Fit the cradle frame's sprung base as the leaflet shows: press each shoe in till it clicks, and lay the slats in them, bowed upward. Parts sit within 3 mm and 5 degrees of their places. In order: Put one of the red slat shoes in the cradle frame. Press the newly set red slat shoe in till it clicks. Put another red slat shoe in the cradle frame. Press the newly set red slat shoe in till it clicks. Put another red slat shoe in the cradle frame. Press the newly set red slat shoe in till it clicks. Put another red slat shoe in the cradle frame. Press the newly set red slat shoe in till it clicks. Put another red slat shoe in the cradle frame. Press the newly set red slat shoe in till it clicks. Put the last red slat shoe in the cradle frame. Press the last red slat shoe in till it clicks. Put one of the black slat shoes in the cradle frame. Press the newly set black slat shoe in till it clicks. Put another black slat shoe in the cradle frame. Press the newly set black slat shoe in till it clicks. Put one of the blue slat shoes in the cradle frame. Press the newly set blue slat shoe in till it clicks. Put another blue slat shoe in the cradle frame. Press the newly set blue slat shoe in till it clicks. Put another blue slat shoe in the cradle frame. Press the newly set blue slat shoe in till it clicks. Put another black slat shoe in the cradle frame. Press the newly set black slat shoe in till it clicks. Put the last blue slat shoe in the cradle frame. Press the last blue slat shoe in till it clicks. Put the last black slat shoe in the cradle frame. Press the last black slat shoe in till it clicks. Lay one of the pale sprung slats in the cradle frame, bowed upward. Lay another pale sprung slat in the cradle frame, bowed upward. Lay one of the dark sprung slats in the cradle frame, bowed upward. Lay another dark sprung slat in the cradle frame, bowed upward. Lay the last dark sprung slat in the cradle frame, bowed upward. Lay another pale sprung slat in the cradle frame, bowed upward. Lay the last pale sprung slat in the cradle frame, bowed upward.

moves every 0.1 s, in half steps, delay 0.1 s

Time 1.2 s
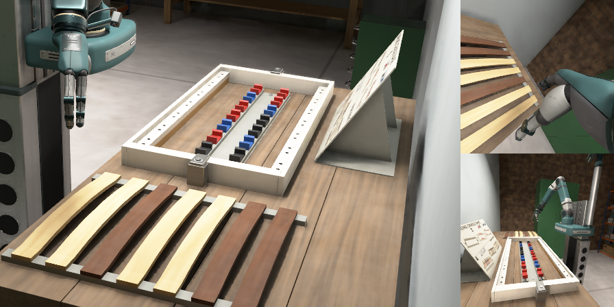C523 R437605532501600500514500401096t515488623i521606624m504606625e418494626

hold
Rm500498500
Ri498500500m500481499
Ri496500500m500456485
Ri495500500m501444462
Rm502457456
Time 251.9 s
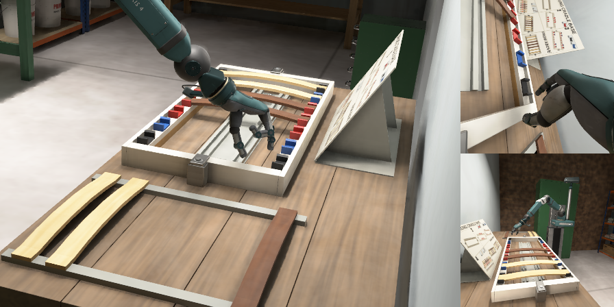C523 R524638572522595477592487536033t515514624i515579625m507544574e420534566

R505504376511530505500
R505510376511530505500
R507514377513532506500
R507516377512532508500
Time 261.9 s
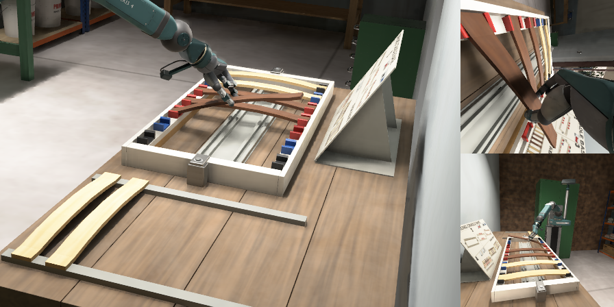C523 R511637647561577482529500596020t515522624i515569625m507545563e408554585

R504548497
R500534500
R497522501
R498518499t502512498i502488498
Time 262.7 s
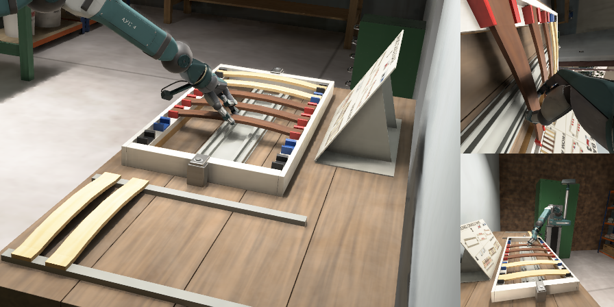C523 R512647647561577482529500596023t514520624i515571625m507545563e410561586

Rt501494500i500508500m500499505
Ri500506500m500498507
Rt501498500i500503500m500499509
hold
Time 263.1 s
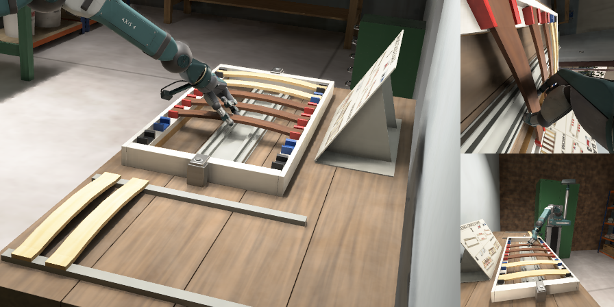C523 R512647647561577482529500596031t515515624i515578625m507543569e409561586

Rm499501504
hold
Rm500500502
hold
R500496500t500499500i500501500
R500480500
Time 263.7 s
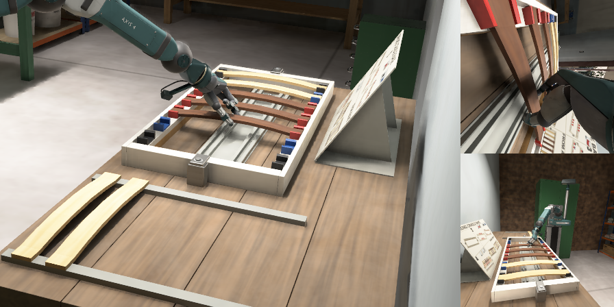C523 R512647647561577482529500596031t515515624i515578625m506543574e409561586

R498462495500500500500
R484454473504506502500
R466456446509512504500
R448472422514520509500
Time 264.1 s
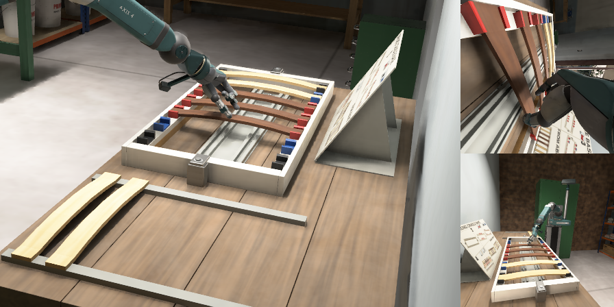C523 R509639642559578482533498595032t515514624i515579625m506543574e408549583

R440488407517524510500
R439500400518526513500
R438502398518526513500
R438502398516528512500
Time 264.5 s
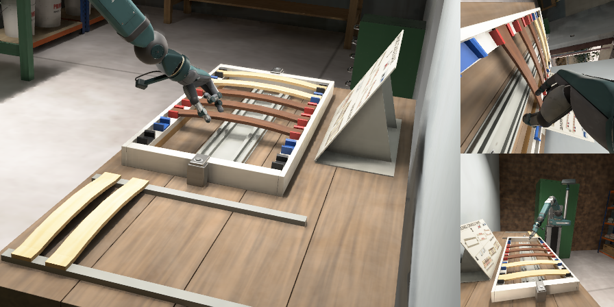C523 R496637623550585482549489586032t515514624i515579625m506543574e403531575

R438500398516528512500
R438500398516528514500
R438502398516530514500
R439502396517532515500
